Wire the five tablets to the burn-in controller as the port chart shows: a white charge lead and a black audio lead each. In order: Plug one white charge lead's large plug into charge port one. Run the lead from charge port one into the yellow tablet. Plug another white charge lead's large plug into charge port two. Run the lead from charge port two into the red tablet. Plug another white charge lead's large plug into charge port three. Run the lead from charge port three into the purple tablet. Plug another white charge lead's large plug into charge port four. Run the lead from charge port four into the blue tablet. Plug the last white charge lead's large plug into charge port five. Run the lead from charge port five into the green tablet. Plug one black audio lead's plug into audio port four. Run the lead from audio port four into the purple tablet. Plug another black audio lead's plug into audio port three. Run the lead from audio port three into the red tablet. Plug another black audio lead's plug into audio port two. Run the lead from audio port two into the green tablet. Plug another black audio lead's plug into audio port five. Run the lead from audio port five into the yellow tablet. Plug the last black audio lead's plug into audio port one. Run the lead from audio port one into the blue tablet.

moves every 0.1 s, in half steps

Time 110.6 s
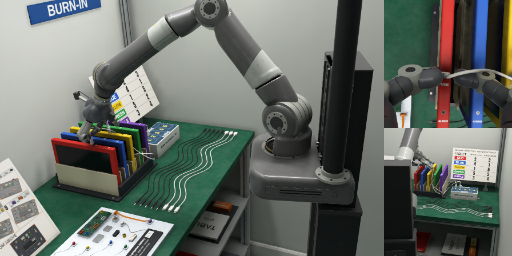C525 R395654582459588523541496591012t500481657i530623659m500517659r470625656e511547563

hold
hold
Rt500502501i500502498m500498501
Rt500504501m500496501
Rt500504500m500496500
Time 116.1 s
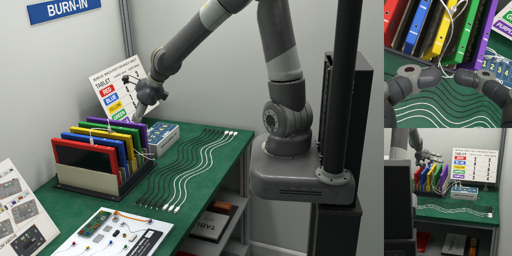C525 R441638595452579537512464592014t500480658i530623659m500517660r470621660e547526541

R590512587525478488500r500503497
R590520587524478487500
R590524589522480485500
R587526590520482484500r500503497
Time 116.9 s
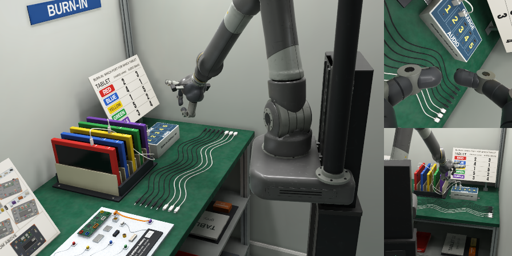C525 R480651635458577547472439574014t500480658i530623659m500517660r470618663e553526547

R581536583512484479500r500503497e499514552
R575534577509488480500r500507494e507514553
R571534569507488479500
R561532562504488482500e503516546
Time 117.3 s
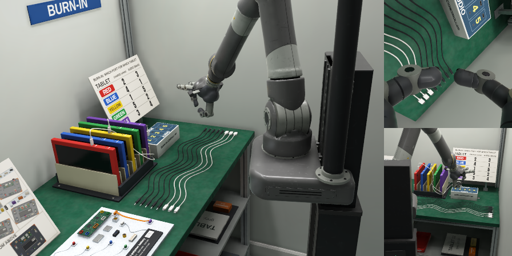C525 R496659650464580548456440567014t500480658i530623659m500517660r470623659e554530559

R551526554503490484500e480514533
R555532555502488482500e470516536
R553532555502488482500e475518536
R560536559501488479500e472524543
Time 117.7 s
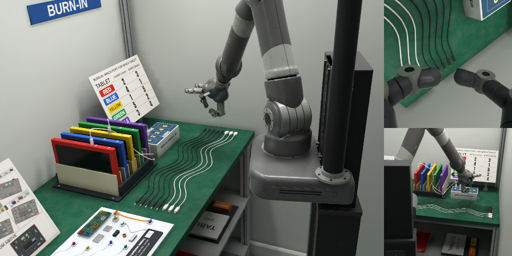C525 R508666662471584546442446561014t500480658i530623659m500517660r470625657e550533567

R572546567498484476500e468534556
R577556576495482473500e464546568
R579562578491480471500
R578566574487478470500
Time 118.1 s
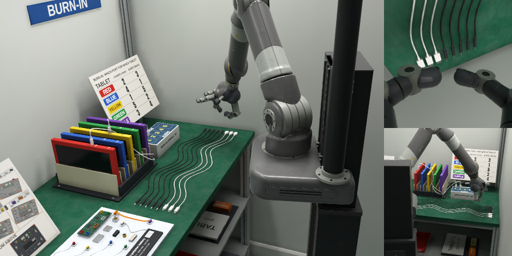C525 R525679678482591537424463554014t500480658i530623659m500517660r470625657e542543582

R572570566485476471500
R559568555483478475500
R545564541482482479500
R527552524486486485500
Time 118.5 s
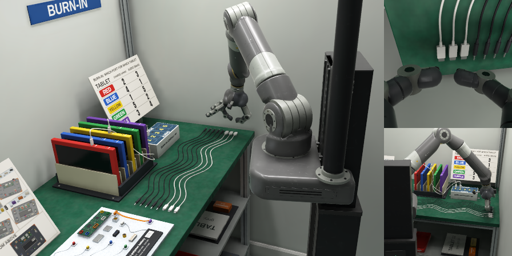C525 R538694689494597522411485544014t500480658i530623659m500517660r470625657e535560598

R512540513491490490500
R504522506496494494500
R500508500499498497500
hold
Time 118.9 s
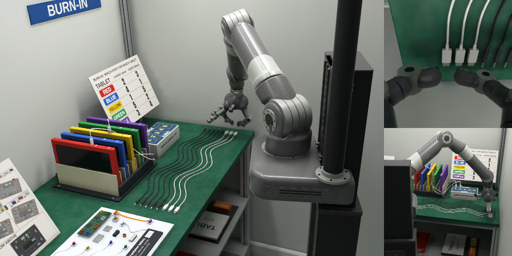C525 R539699690497598518409490541014t500480658i530623659m500517660r470625657e534567603

hold
hold
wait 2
R500502500
hold
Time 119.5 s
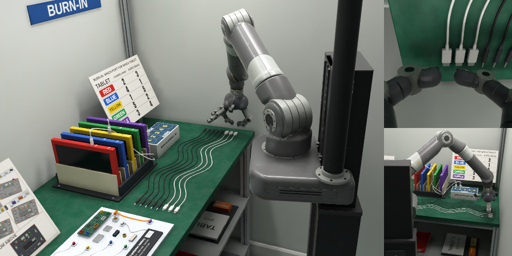C525 R539699690497598518409490541014t500480658i530623659m500517660r470625657e534567602

hold
hold
R498520493
R496542488
R495550485
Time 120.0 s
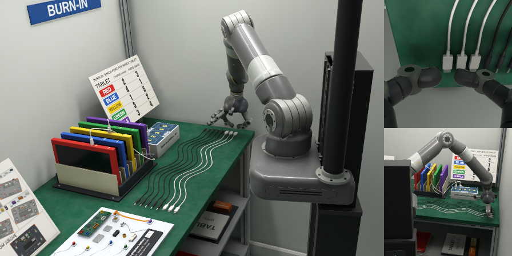C525 R538703689497598518409490541014t500480658i530623659m500517660r470625657e533569604

R496546486
R499534491
R501524498
R500512500
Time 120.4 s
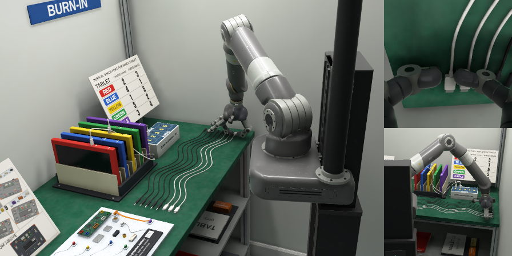C525 R538711687497598518409490541014t500480658i530623659m500517660r470625657e533572606

R503504499
R510500495
R517500493
R520500492
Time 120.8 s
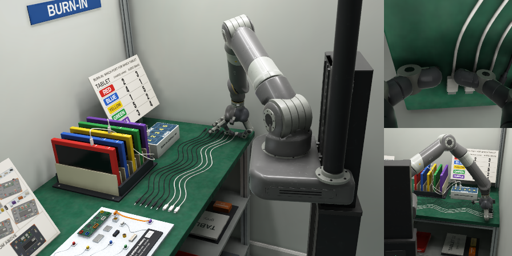C525 R540712686497598518409490541014t500480658i530623659m500517660r470625657e535572606

R516500491500502500500
R502500501503508499500
R489500513505512498500
R489500513506516496500
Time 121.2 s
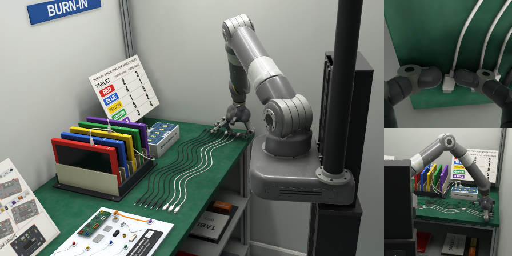C525 R541712687499598520412489545014t500480658i530623659m500517660r470625657e534572606

R496498505506520496500t500501500
R499498502506522496500
R499498502506520494500
hold
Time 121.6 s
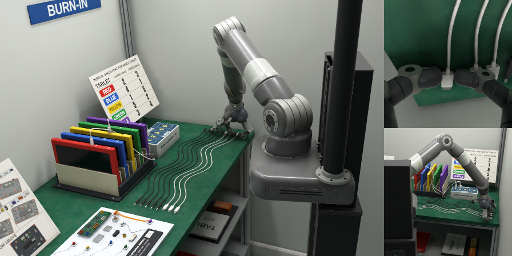C525 R540712688506597524419490558013t500481658i530623659m500517660r470625657e525573604

R500500500503502499500
hold
hold
R499500497
